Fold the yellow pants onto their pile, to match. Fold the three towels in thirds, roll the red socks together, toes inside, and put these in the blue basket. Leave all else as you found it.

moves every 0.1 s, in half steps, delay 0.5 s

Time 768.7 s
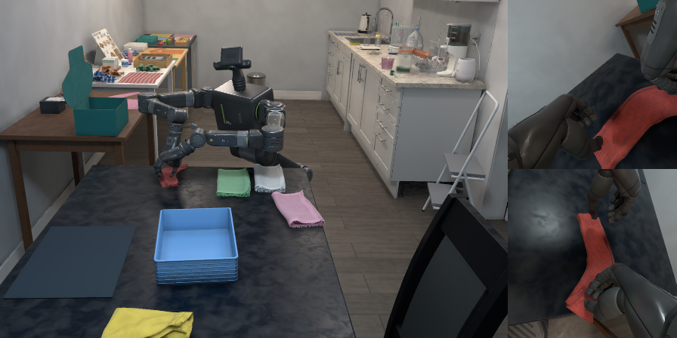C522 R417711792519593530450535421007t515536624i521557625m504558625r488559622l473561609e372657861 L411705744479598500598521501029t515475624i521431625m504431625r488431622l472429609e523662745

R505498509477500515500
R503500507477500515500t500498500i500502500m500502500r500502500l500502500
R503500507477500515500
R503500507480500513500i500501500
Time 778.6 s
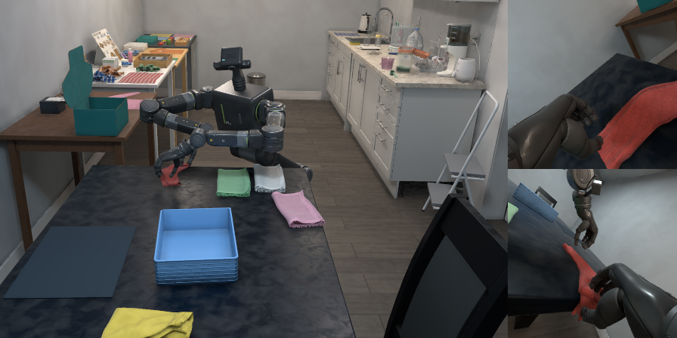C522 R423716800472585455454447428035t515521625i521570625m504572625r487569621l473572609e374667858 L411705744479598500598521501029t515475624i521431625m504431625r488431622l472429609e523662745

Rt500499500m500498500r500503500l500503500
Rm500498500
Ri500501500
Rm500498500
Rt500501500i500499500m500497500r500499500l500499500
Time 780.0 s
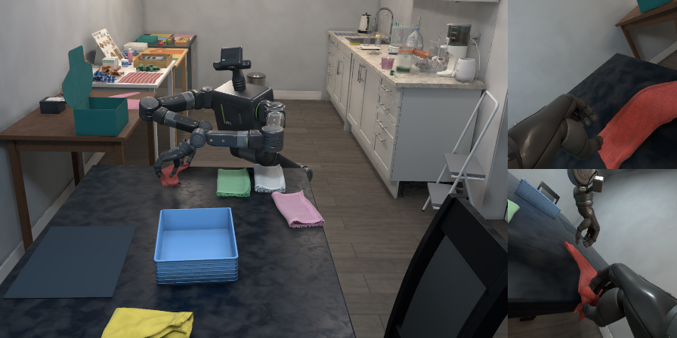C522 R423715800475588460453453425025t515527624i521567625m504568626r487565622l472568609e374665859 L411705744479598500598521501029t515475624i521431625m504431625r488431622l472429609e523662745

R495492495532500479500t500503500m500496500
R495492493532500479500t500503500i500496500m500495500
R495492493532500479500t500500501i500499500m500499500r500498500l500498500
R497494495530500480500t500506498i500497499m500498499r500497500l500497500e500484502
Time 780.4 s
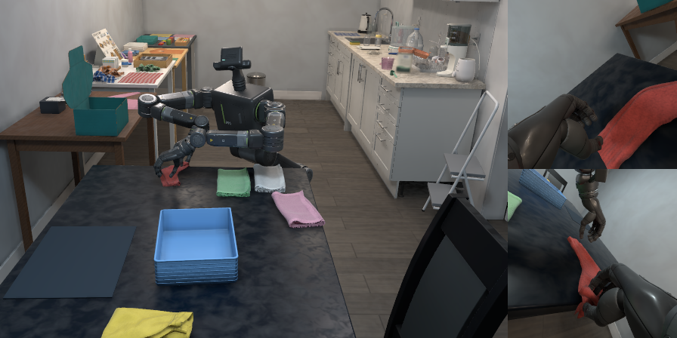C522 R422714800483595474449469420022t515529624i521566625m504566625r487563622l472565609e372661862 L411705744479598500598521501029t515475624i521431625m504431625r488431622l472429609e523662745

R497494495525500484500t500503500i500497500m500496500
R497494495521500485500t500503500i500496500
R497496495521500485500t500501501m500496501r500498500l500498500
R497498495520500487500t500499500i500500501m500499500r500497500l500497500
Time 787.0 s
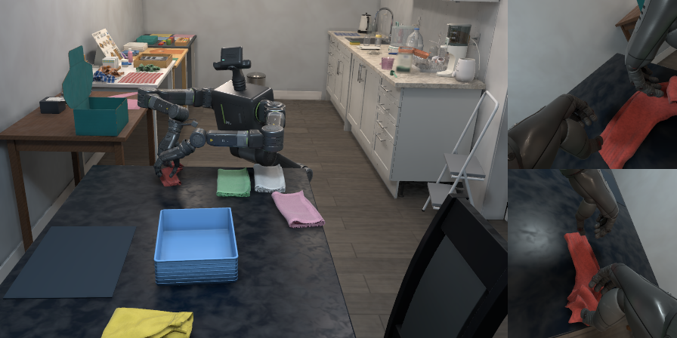C522 R414707786510598516447519417042t515518624i521576625m504576625r487576622l472578609e372651862 L411705744479598500598521501029t515475624i521431625m504431625r488431622l472429609e523662745

hold
hold
hold
R499502496505494497500t500501500i500498500m500499500r500499500l500499500 L501506508
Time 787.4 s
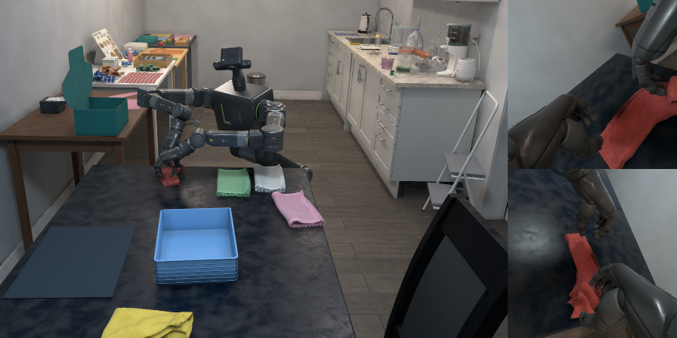C522 R415706788508599512447514416054t515512624i521582625m504582625r487582622l472584610e372651863 L411705744479598500598521501029t515475624i521431625m504431625r488431622l472429609e523662745

R498506488511488494500t500503500i500497500m500497500r500497500l500498500 L502516514
R497506481513486492500t500505500m500499500l500497500 L503522519
R499506484513486494500t500502500m500498500l500499500 L502520514
R498508489509490495500t500503500i500498500l500498500 L502518511
R499512496507496497500t500507500i500496500m500498500r500499500e503502492 L501516506
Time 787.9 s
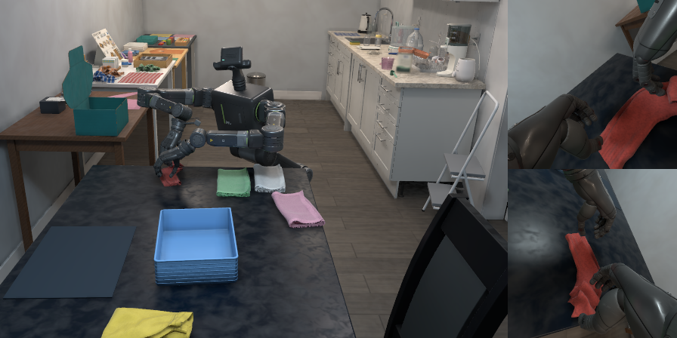C522 R415706788508599512447514416058t515511624i521583625m504583625r487584622l472586610e372650863 L411705744479598500598521501029t515475624i521431625m504431625r488431622l472429609e523662745

R500512500504500499500t500501500i500499500m500500501 L502512502
R502510502502500498500t500499500m500499500 L500510502
R507506517
R515502533498500500500t500497500
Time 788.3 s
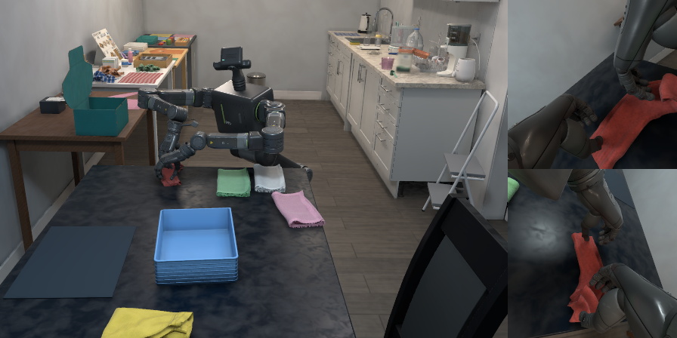C522 R415708785511597522456525414052t515514624i521580625m504581625r487581622l472583610e373652861 L411709747479598500598521501029t515475624i521431625m504431625r488431622l472429609e523664745

R519500544498500502500
R521500544498500502500t500499500 Lt499501501
R520498542498500502500 L500500502
R522498542498500502500i500501500m500501500l500501500
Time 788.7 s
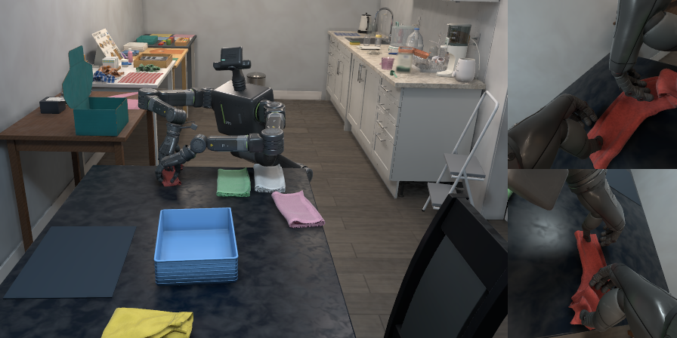C522 R415710785512596525457528414048t515516624i521579625m504580625r487580622l472582610e373652859 L412712747479598500598521501029t515475624i521431625m504431625r488431622l472429609e523665745

R520498542498500502500
R521500544498500502500e493494515
R521500544498500502500
R522498542m500499500 Lt500501500
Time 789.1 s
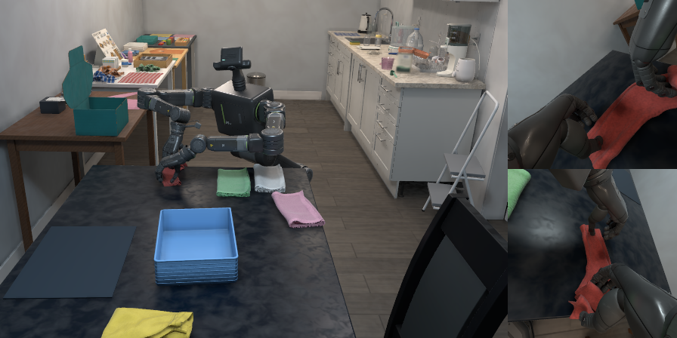C522 R419711793511597523457526413050t515514624i521579625m504580625r487580622l472582610e372653863 L411712747479598500598521501029t515475624i521431625m504431625r488431622l472429609e523665745

R520500540502500498500
R519504535507500495500m500500501r500499500l500499500
R517506535509500493500i500499500m500499500
R517506535511500494500i500500501m500499500 Lt500502500
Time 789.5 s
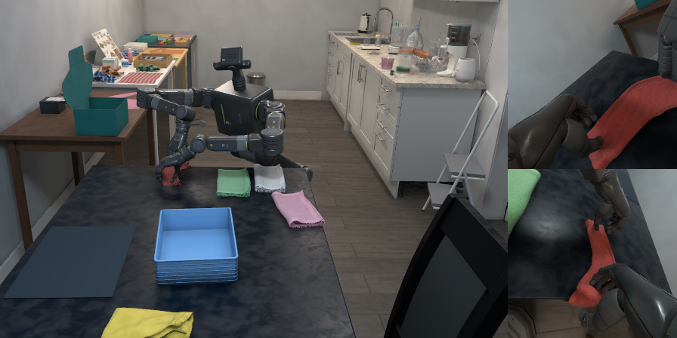C522 R422711801510597521457523413051t515514624i521580625m504580625r487580622l472583610e370652866 L411712747479598500598521501029t515475625i521431625m504431625r488431622l472429609e523665745

R517506535511500496500t500501500i500499500
R517504533511500496500i500499500
R513490522
R508476513504500499500r500498500l500499500 Lt499501500
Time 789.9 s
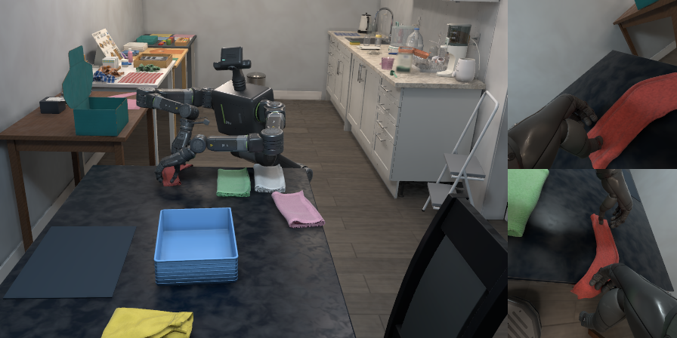C522 R426711808512597523457526413051t515514624i521580625m504580626r487580622l472582610e369652868 L411712747479598500598521501029t515475625i521431625m504431625r488431622l472429609e523665745

R503468507r500499500e502476502
R503468505e502476502
R503468505r500501500e502478502
R503468505
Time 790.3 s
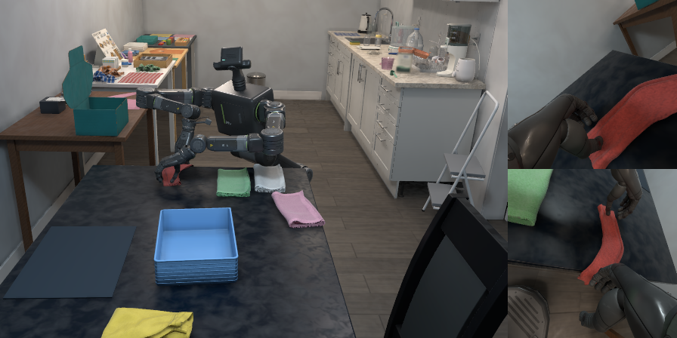C522 R430713815515594530458533416049t515515624i521579625m504579625r487579622l472582610e369653869 L411712747479598500598521501029t515475624i521431625m504431625r488431622l472429609e523665745

R501478504
hold
Lt500502500
hold
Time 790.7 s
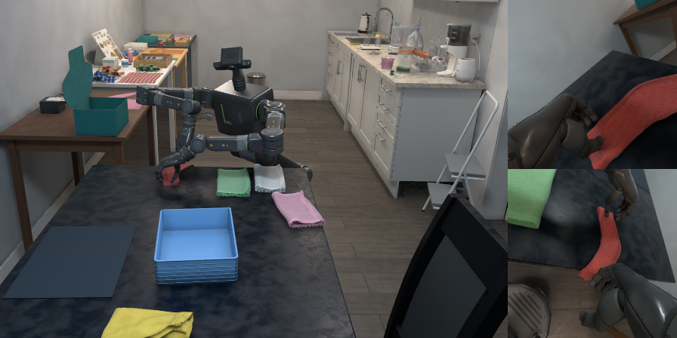C522 R430707816515594531458534416049t515515624i521579625m504579625r487578622l472581610e369649869 L411712747479598500598521501029t515475624i521431625m504431625r488431622l472429609e523665745

hold
R496496489498500500500 L496500485
R489494478496502501500 L493500470
R487492469493502503500 L488500462500502502500t499501501
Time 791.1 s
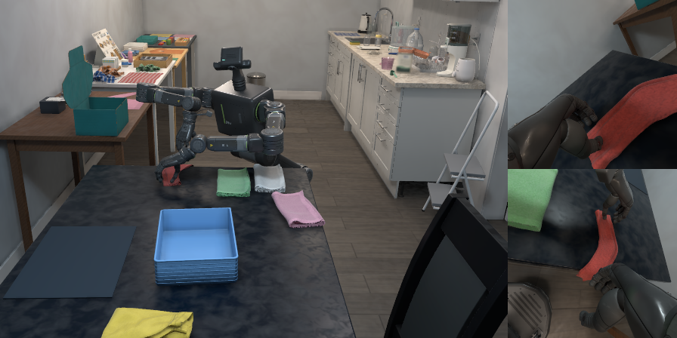C522 R430704817515594531458534416049t515515624i521579625m504579625r487579622l472581610e369647869 L411712748479598500598521501029t515475624i521431625m504431625r488431622l472429609e523665745

R488492472491502503500 L488500464
R488490472491500503500 L488500462
R486490471493502503500t500499500r500501500l500501500 L488500462
R486490471493502505500 L488500462
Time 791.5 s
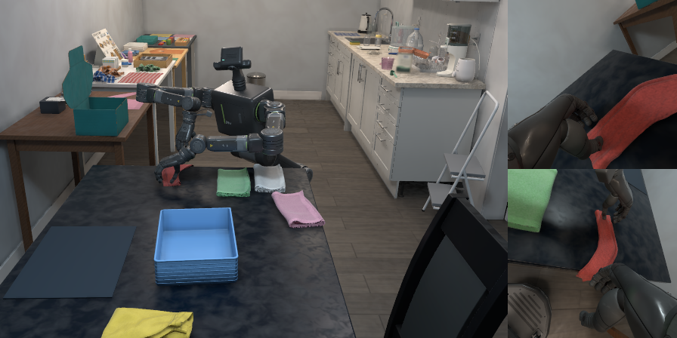C522 R430703815515594530458534416049t515515624i521579625m504579625r487579622l472581610e369647869 L411712746479598500598521501030t515476624i521431625m504431625r488431622l472429609e523666745

R486492471493502505500t500500501 L488500462
R487494469491500505500 L488500462
R487496468491500503500t500502500r500499500l500499500 L488502462t498502500e473502504
R487496466493502503500t500501500 L488502462
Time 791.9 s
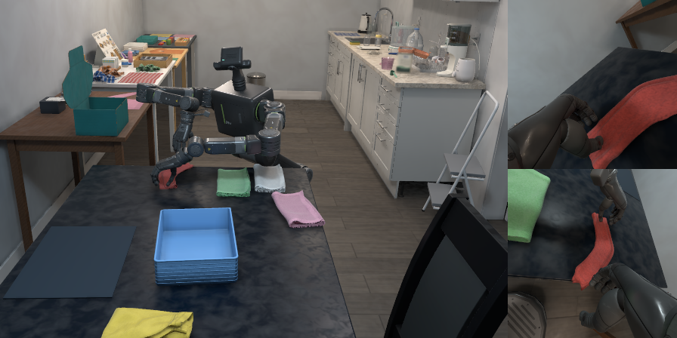C522 R427702809513596525457529415049t515515624i521579625m504579625r487579622l472581610e370647869 L408712738479598500598521501029t516475625i521431625m504431625r488431622l472429609e520667746

R485496465493502503500t500501499m500499500e506496489 L488500462
R485496465493502505500i500499500 L488500462
R485496465493502505500i500500501r500499500 L488500462
R487496466493502503500i500499500 L488500462
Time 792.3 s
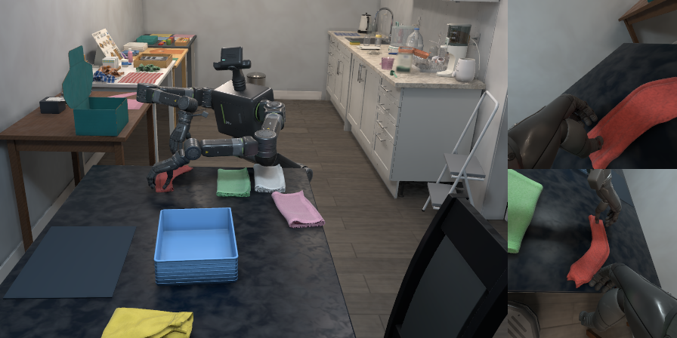C522 R424701802511597520455523414049t515515625i521579625m504579625r487580622l472582610e370647867 L406712730479598500598521500029t516475625i521431625m504431625r488431622l472429609e516668746

R487496468491500503500l500499500 L490498464
R486496471491500505500m500499500 L499484480t499501500
R488498476491502505500m500499500r500499500 L511468496
R489498478491504505500t500504500i500498500 L519454507
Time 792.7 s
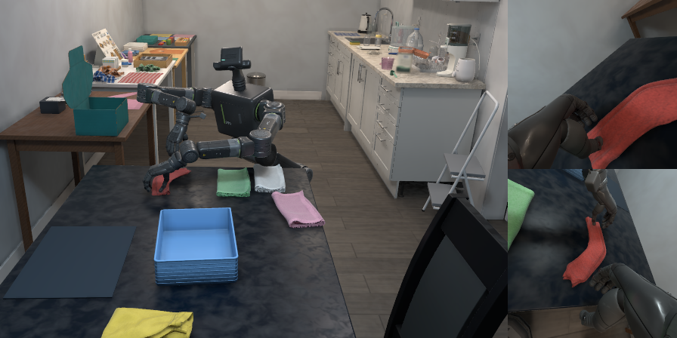C522 R421701795509598516453518413047t515516624i521578625m504578625r487579622l472581610e371646865 L403712722479598500598521500030t515476624i521431625m504431625r488431622l472429609e511669747

R491498480491502505500t500501500i500499500m500499500 L524452512t501499500
R492496485491502505500t500504500i500498500m500499500 L537454524500494498500
R494498489493500505500t500500501i501500500l500499500 L550456539501488496500e569462485
R493498491493500503500t500499500i501500500 L561458548501484496500
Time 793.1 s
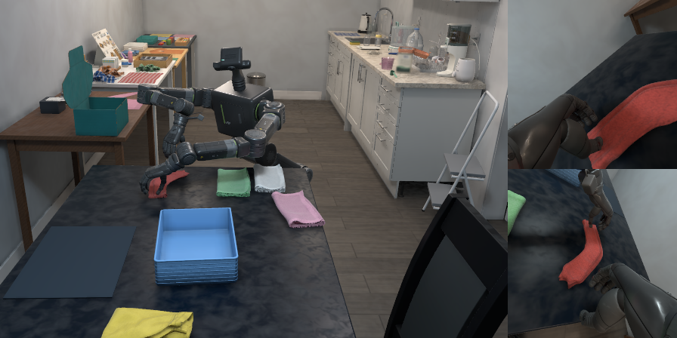C522 R418700788506599511453513413047t515516624i521578625m504578625r487578622l472580610e372647863 L402711716479598500598521501030t514476624i521431625m504431625r488431622l472429609e505669749

R493498491493500503500i500501500 L562458553500482498500
R493498491493500503500i499500500 L562460553501482496500
R495498491493500503500 L557462548501484496500
R497498495 L538476530
